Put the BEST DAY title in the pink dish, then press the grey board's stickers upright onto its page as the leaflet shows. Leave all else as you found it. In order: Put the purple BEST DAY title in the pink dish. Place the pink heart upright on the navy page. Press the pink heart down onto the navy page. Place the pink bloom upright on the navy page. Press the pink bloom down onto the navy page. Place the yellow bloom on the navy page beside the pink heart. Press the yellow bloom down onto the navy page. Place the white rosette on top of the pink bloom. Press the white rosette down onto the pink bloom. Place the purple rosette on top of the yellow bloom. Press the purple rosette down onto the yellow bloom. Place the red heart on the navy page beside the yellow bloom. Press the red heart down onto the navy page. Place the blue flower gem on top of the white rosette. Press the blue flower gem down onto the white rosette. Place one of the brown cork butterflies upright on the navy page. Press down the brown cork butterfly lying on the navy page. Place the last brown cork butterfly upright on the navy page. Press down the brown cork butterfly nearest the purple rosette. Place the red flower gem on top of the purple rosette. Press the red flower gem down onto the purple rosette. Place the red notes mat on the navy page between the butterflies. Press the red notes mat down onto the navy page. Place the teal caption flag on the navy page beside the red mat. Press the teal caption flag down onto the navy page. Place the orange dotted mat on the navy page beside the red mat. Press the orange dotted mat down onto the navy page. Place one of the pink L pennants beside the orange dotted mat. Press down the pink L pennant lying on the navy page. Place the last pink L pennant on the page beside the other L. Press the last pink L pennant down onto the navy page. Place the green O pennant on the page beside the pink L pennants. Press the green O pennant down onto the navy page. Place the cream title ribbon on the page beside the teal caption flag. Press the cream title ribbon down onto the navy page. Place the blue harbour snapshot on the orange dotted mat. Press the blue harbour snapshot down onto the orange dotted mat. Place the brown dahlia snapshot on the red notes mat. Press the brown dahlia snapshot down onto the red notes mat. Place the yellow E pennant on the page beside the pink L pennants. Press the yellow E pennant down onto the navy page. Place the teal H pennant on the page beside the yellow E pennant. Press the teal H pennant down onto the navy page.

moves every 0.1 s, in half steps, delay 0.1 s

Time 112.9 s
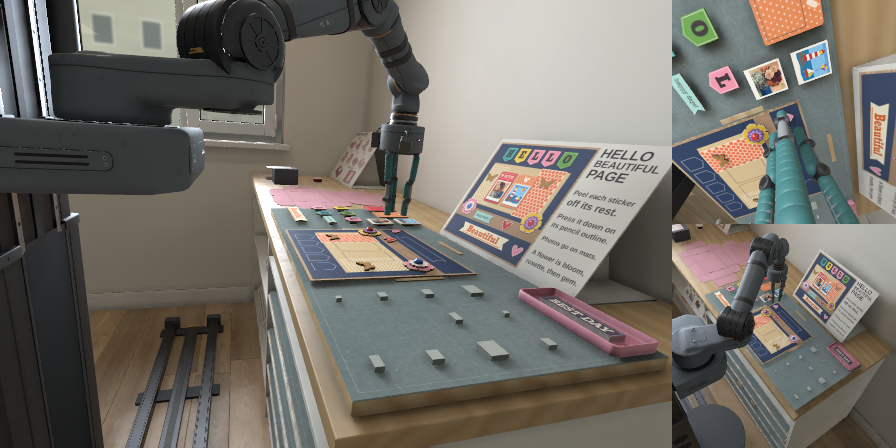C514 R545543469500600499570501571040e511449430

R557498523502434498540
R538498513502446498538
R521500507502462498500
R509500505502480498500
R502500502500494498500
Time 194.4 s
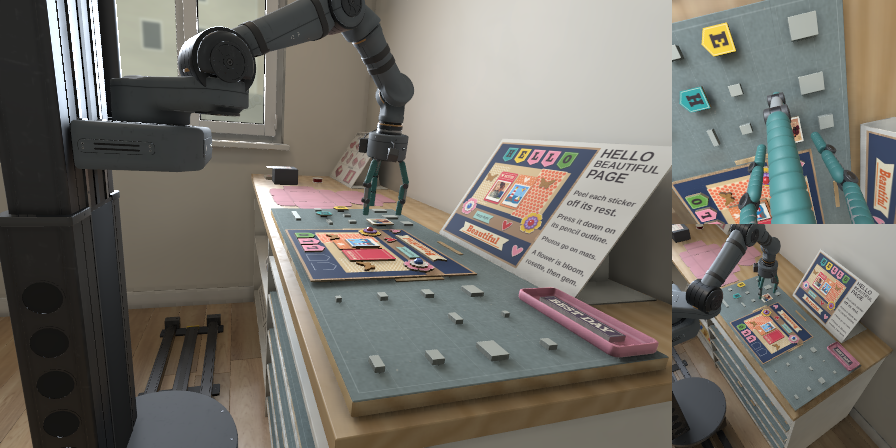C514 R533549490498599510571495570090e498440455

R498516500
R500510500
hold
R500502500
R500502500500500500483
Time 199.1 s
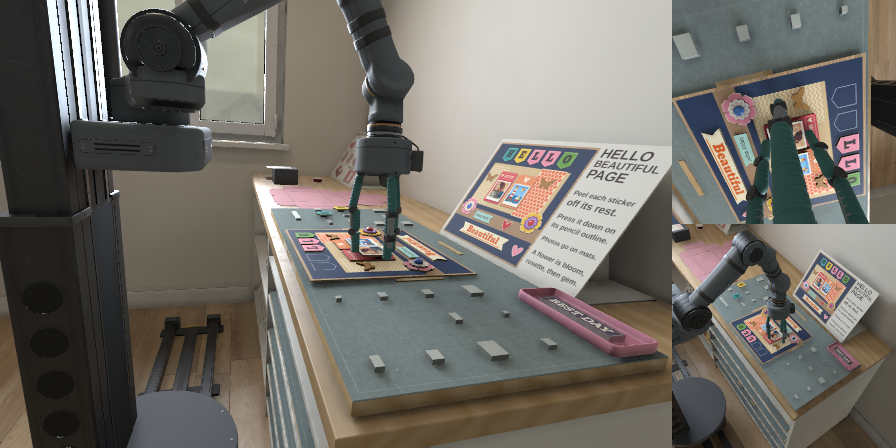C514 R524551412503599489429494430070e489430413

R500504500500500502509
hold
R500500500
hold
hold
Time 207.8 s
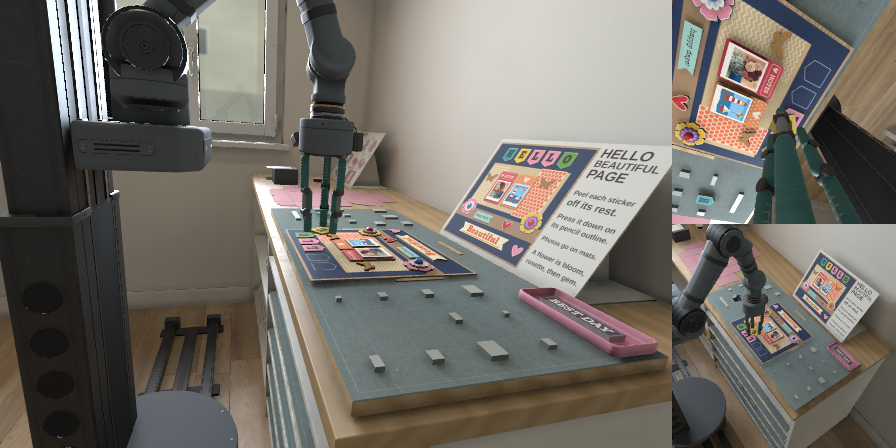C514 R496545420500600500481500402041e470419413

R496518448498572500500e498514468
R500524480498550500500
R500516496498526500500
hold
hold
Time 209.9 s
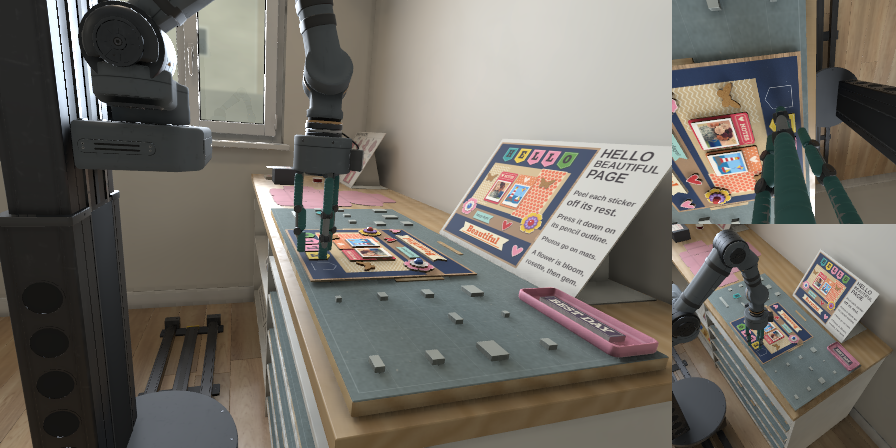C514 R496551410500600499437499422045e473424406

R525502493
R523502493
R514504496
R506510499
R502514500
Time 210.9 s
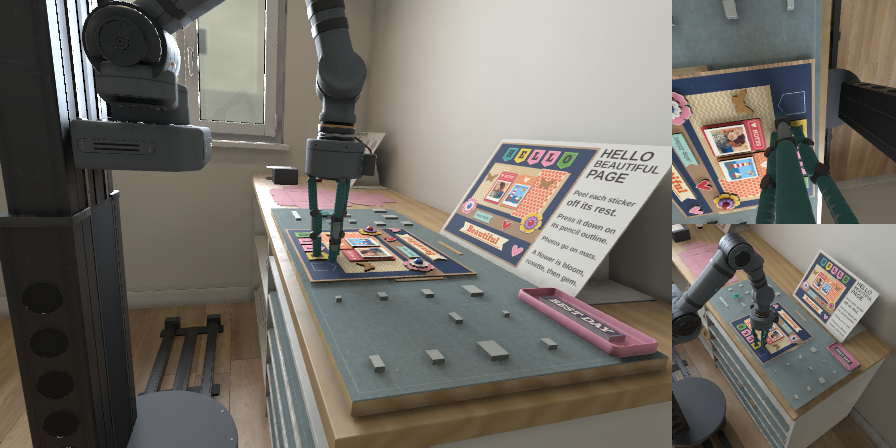C514 R501553408499600499437499422028e477426405

R500478502500496498500
R499462510500478498500
R497456527500456500534
R498468561500428500500
R496486597500406500500
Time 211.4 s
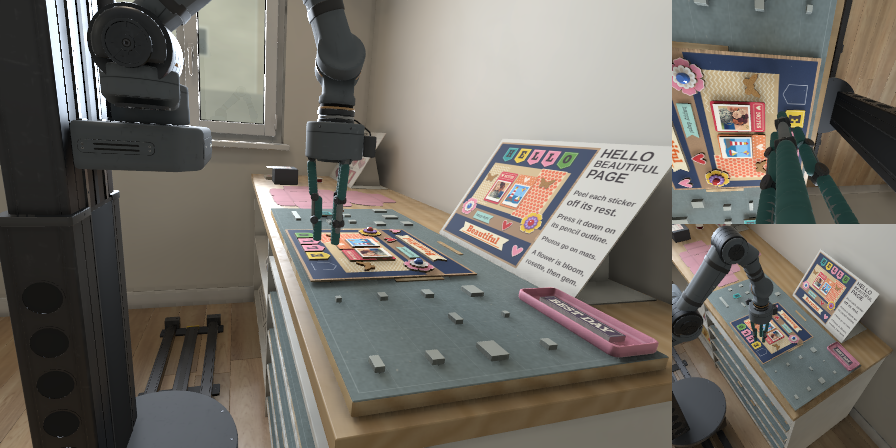C514 R501544415501600499466500406033e472420408

R492496616500398502500
R493500620500398502500
R493500620500398500500e503508574
R493500620500398500500e501512572
R493500622502398502500
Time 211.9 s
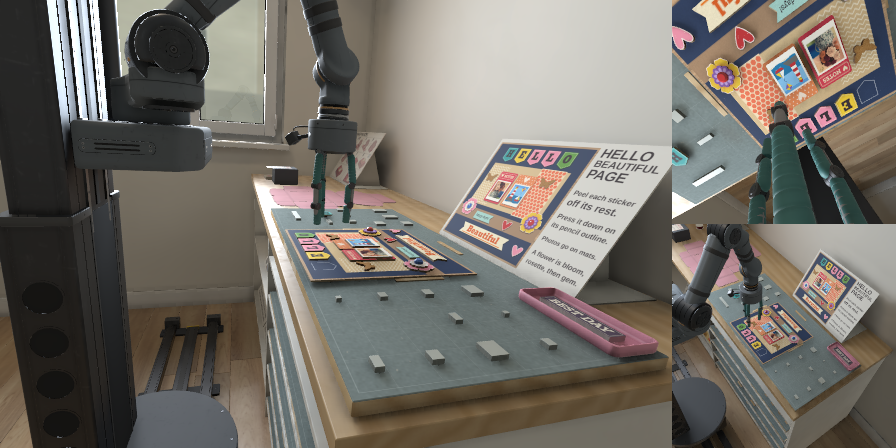C514 R500544444501600499551499414062e473420425

R493500622502398502500
R493500622502398500500
R493500620502398500500
R493500620500398500500
R495502618500398500500
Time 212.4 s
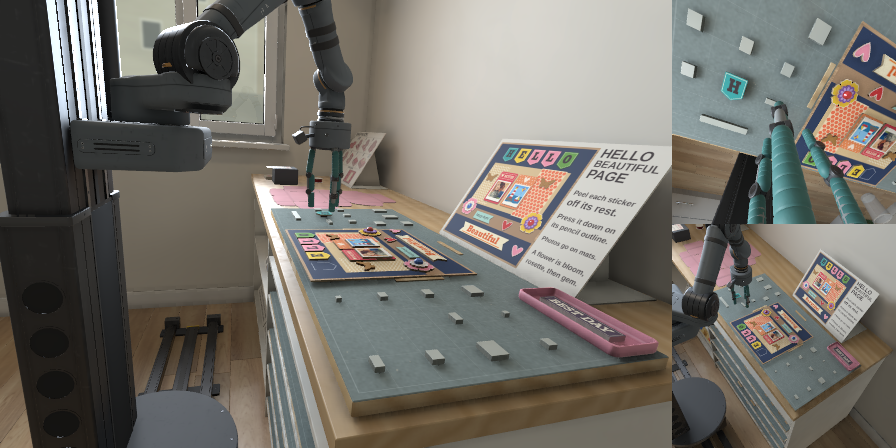C514 R498544481501600500600499504062e475425452

R495506601500398500500
R496510579502400500500
R498516547502418500500
R498522518502442500500
R500514502502470500500
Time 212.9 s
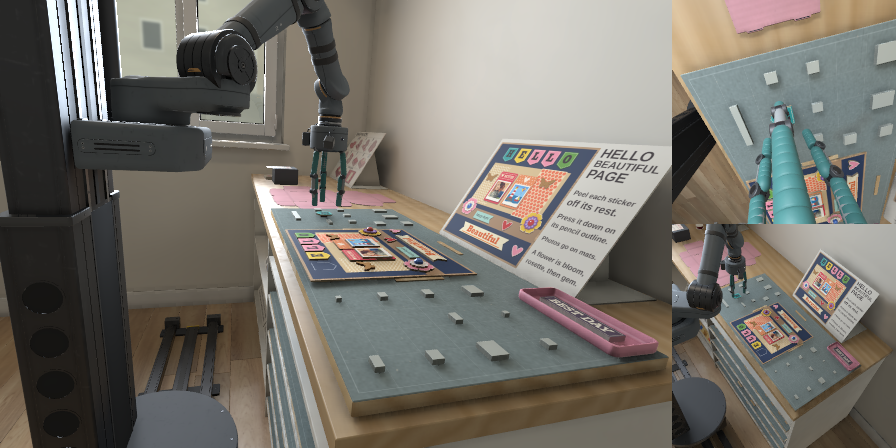C514 R497547499500600500569500573062e476429465

hold
R500500500
hold
R500502500500500500489
R500510500500502500500e500512498
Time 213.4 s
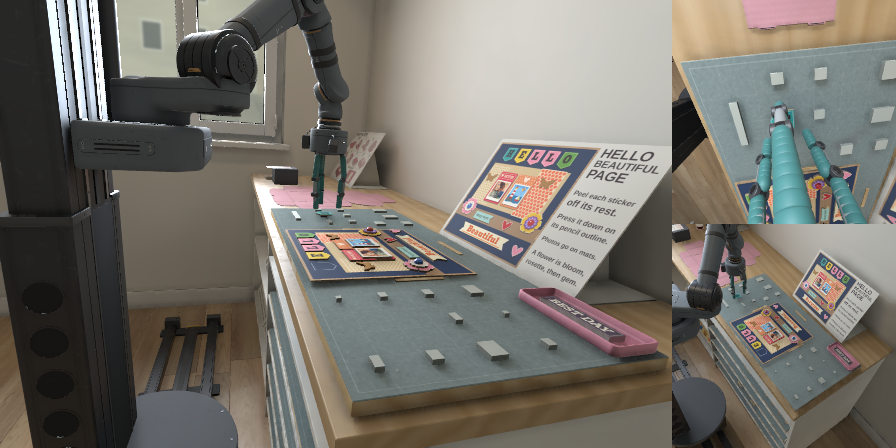C514 R497548499500600500562500578062e477430466

R500520500500504500500
R500522502
R500518502
R500510500
R500504500
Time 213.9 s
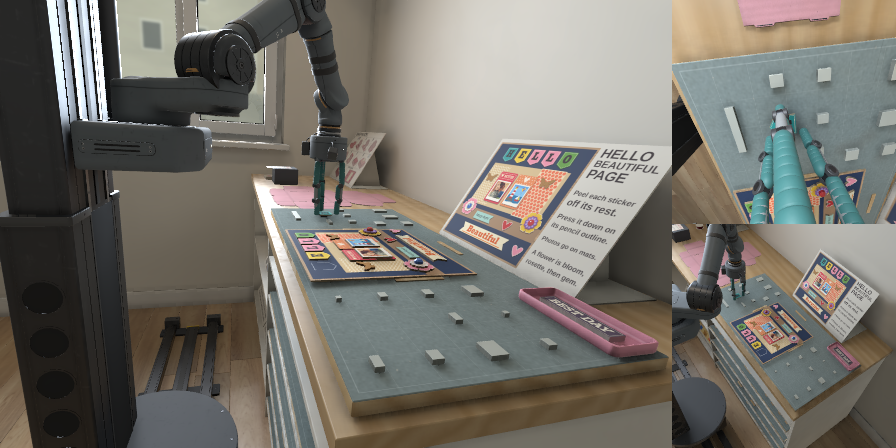C514 R497553499500600500564500577051e477434467

R500502500
hold
R500500500500500500485
hold
hold
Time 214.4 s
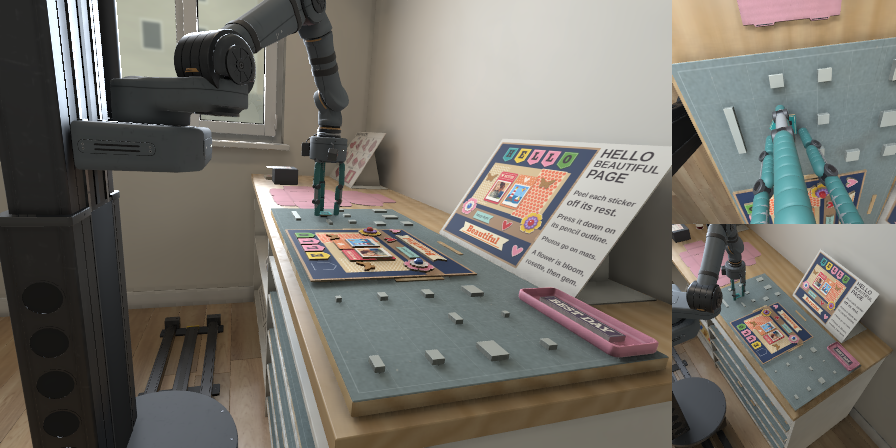C514 R497553499500600500564500577043e478434467

hold
hold
hold
R500500500500500500494
R500500500
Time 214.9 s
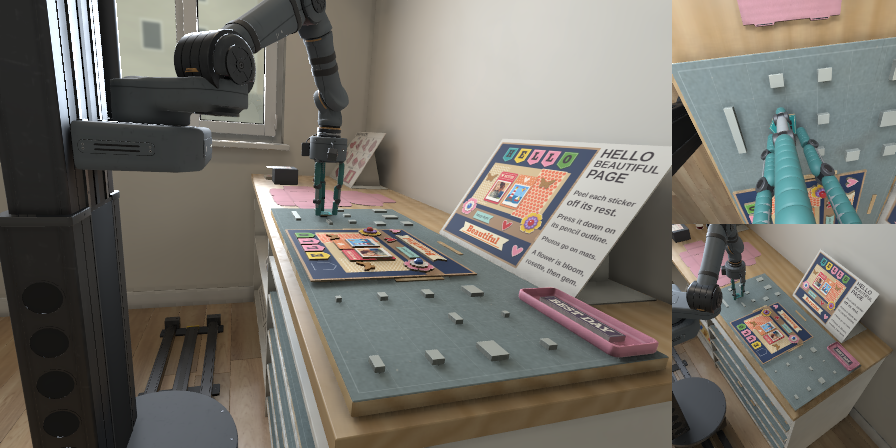C514 R497553499500600500564500577041e478434467

hold
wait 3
R500488500
R500476498500504500500
R500462486500522500500
R500458468500544500500
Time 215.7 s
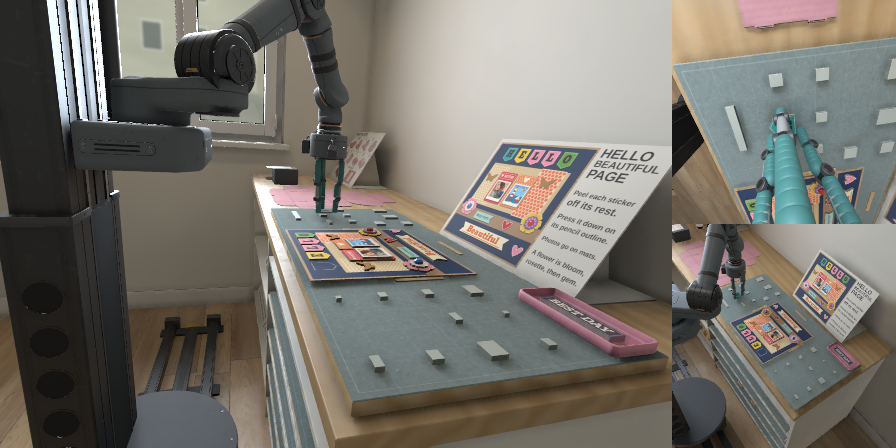C514 R497549499500600501566499575041e476430464

R501470427500570500500
R504488389500592500500
R504498371500602502500
R502500369498602502500
R502500371498602502500
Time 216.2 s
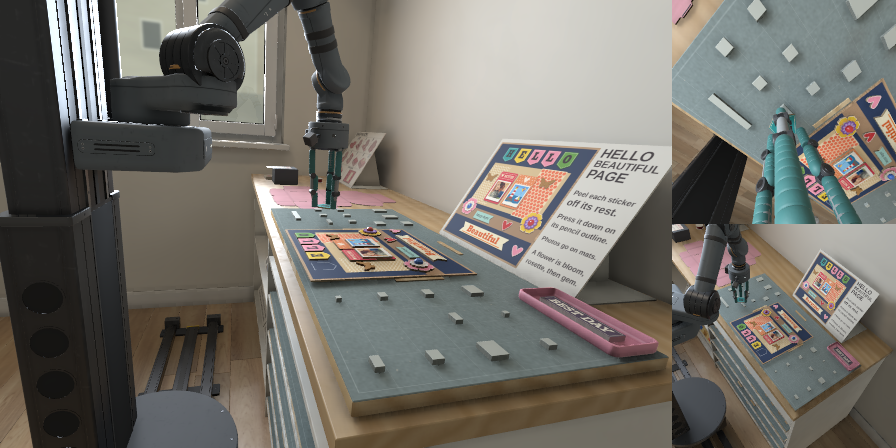C514 R497544473501600501600499507041e474422444

R502500371498602500500
R504500371498602500500e489490411
R504500369500602500500
R502500369500602500500
R504500371498602500500
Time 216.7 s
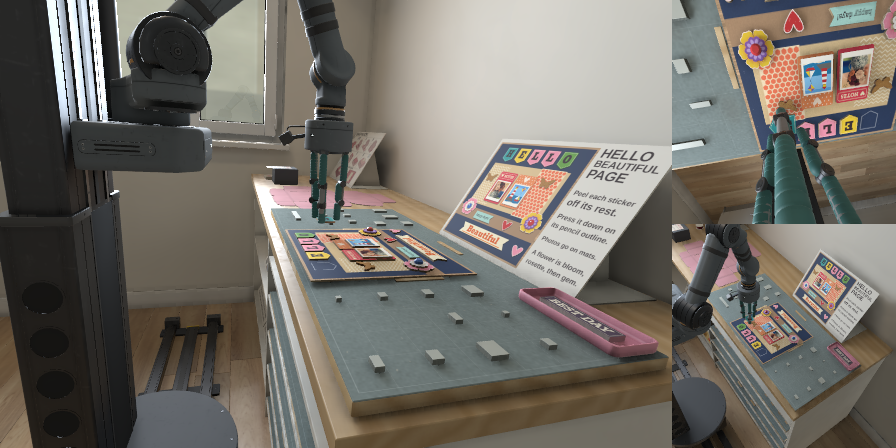C514 R498544437501600501561500421041e471420420

R504500371498602500500
R502500373498602500500
R502504387498602500500
R503512411498598500500
R503520447498580498500
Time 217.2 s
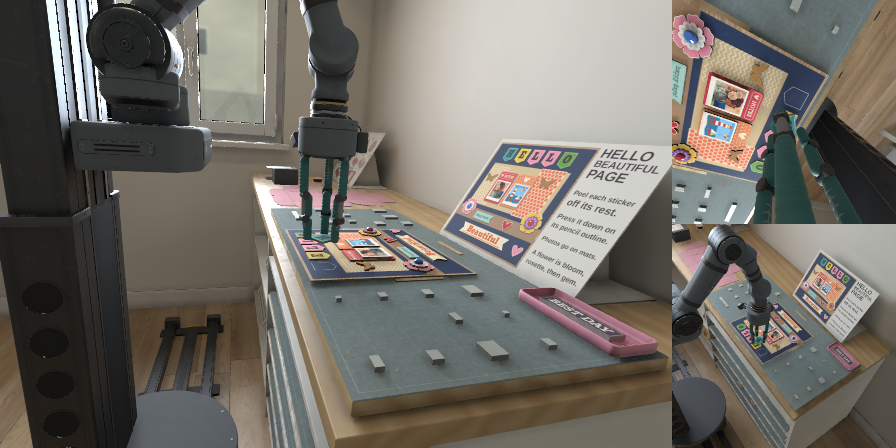C514 R498545404500600501468500405041e470420399

R503524479498556498500
R501516496498530500500e502514498
Re498508500
hold
hold
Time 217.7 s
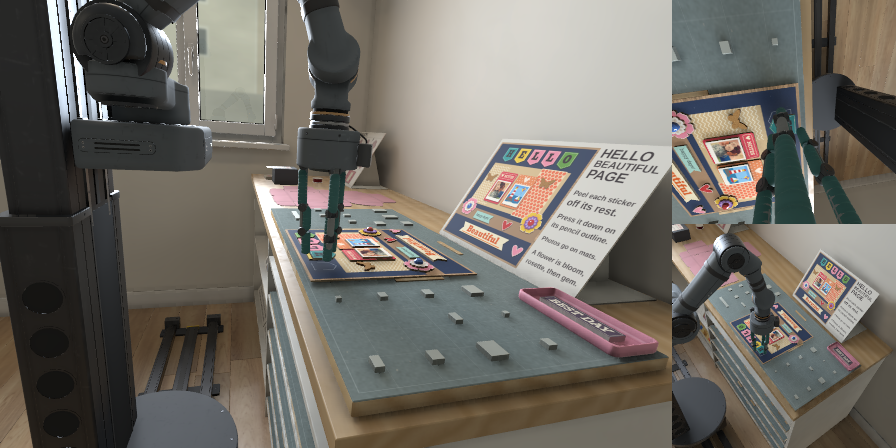C514 R498549399500600499436499423041e471423398

hold
hold
R502512498
R504522498
R504520498
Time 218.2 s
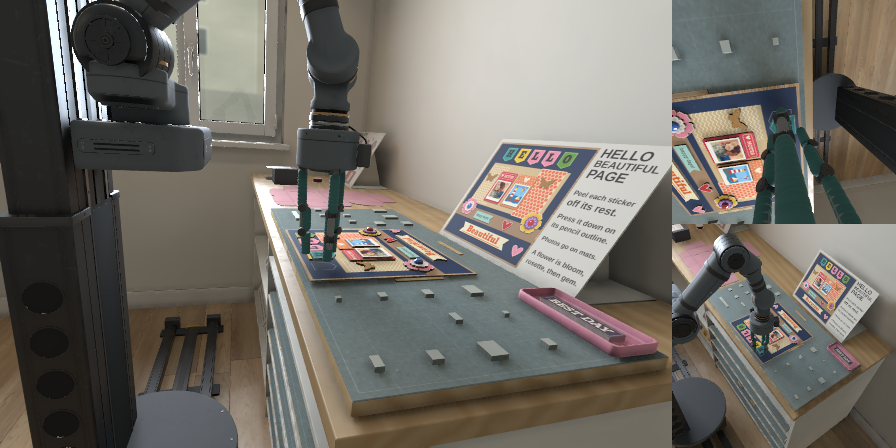C514 R498550399500600500437500423041e473424398

R502514500
R500508500
R500506500498500500510
R502502500498500500507
hold
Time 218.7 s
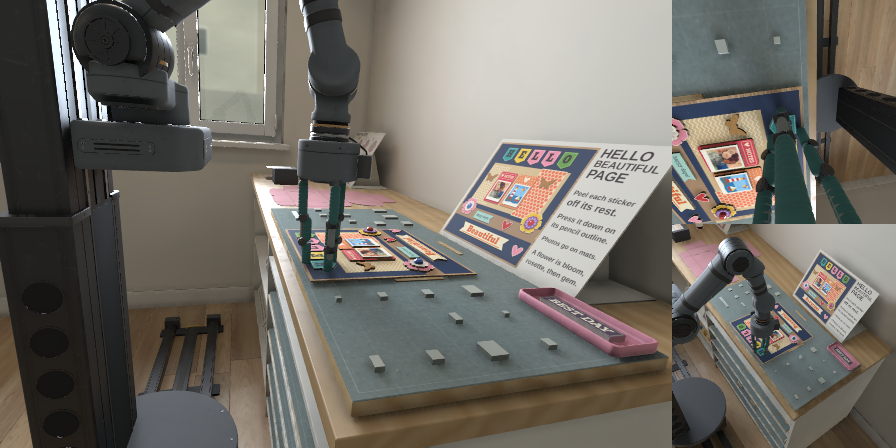C514 R498553399500600499437499423041e475426398

R500500500
hold
hold
hold
R500490500
R502482500
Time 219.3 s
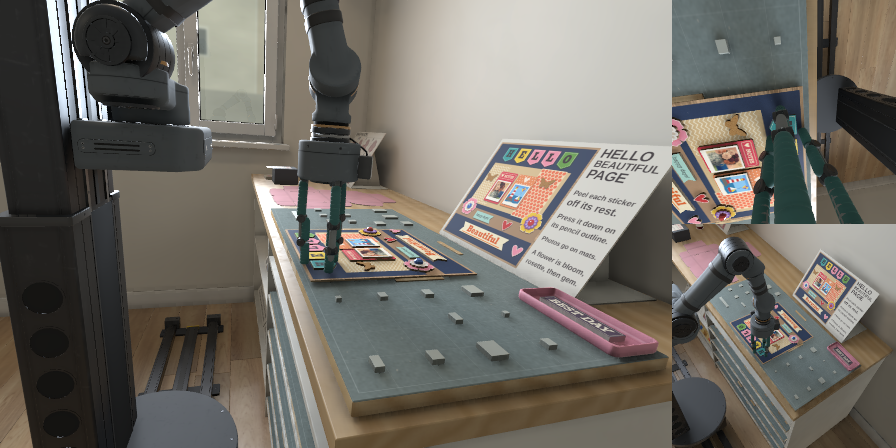C514 R499553399500600499437499423048e475426398

R510488497
R520496496500498500480
R526500495
R523502493
R514506496
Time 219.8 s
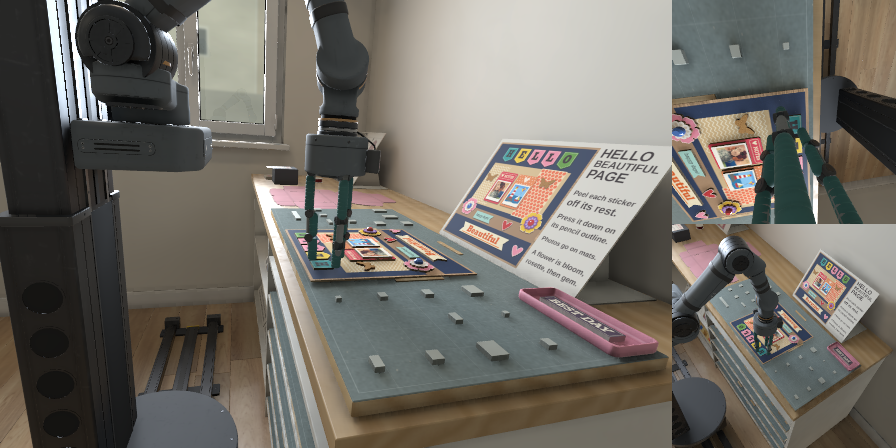C514 R502551398500600499437499422041e475425398

R506512499
R502512500
R500512500
hold
hold
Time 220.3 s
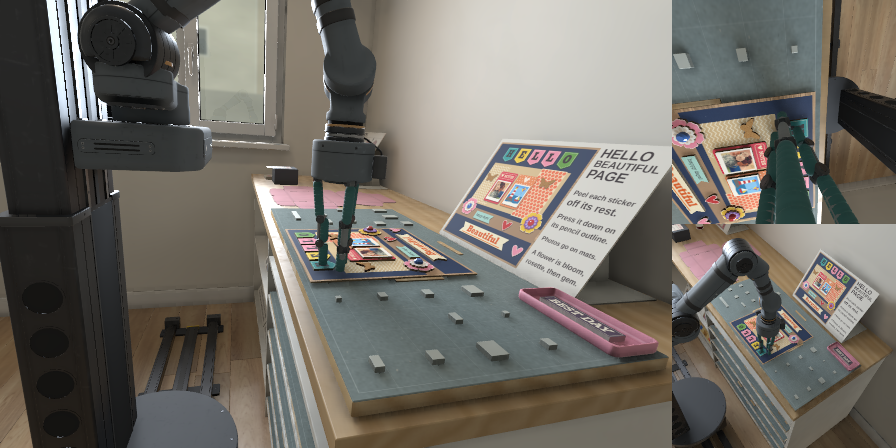C514 R504553397500600499437499422028e478427397

hold
hold
R500492500
R500476502
R497458506
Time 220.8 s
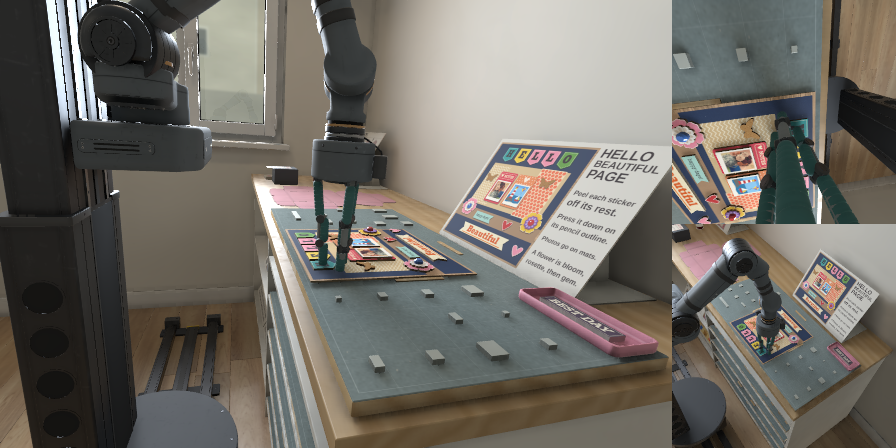C514 R504552397500600499437499422028e476425397

R494444519500500500540
R490438548502500500540
R483436575502500500540
R479436589500500500540
R477438594500500502540
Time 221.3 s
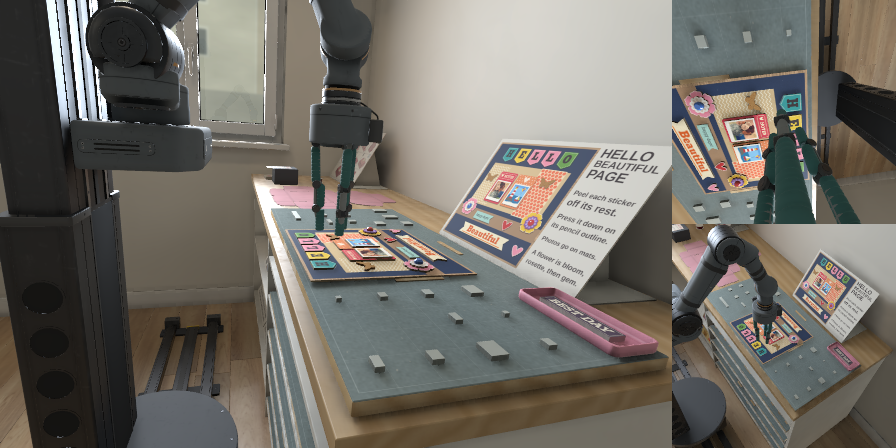C514 R501536409501600500437500422043e464414405

R479442587500500502540
R481450577500500502540
R485462560502500502540
R490472546502500502540
R493484527502500502540
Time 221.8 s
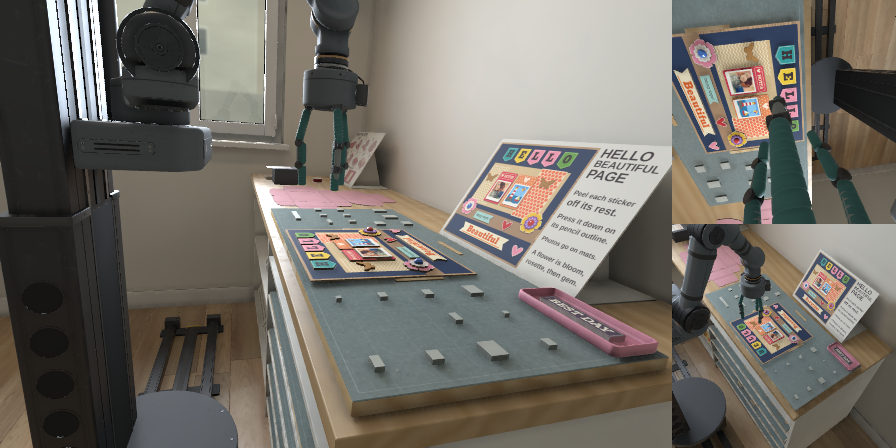C514 R497523428501600499437500422083e457409411

R498492514500500502536
hold
hold
hold
hold
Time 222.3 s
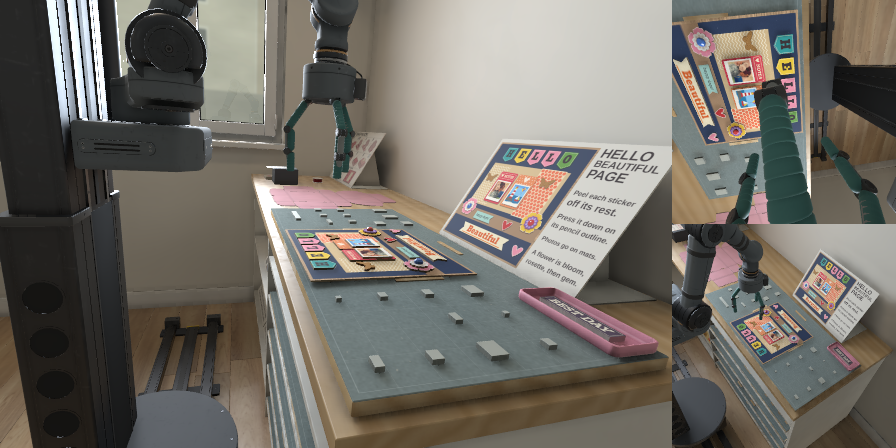C514 R496520432500600500437500422128e457409412

hold
hold
hold
hold
hold
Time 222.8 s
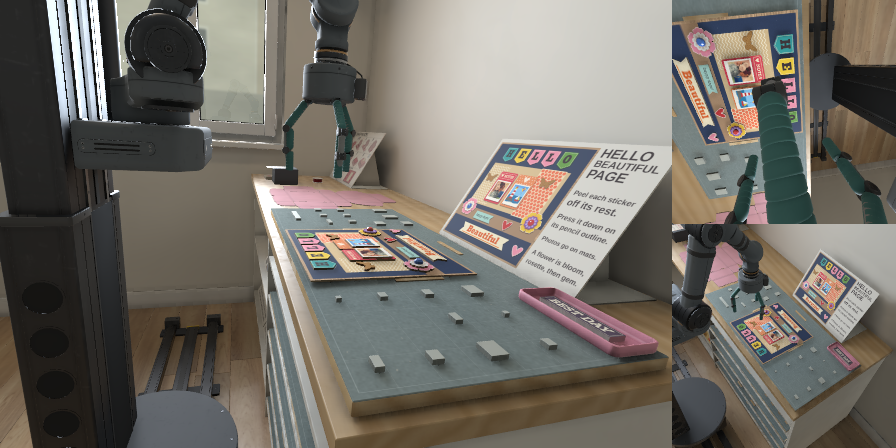C514 R496520432500600500437500422128e457409412

hold
hold
hold
hold
hold
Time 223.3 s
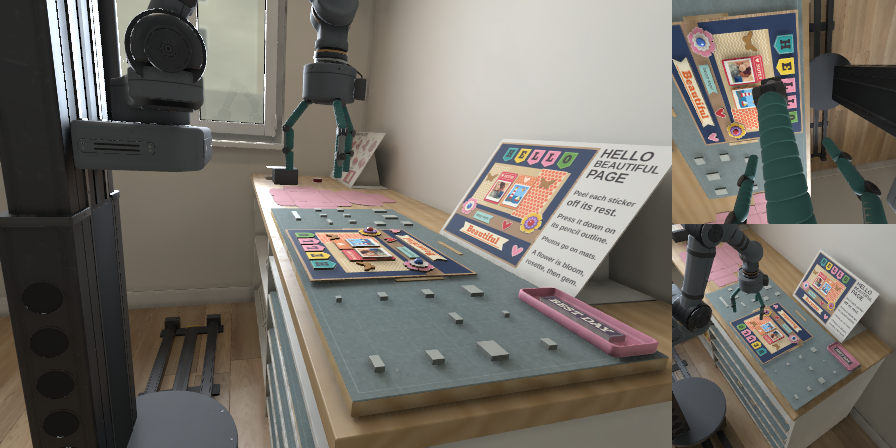C514 R496520432500600500437500422128e457409412

done
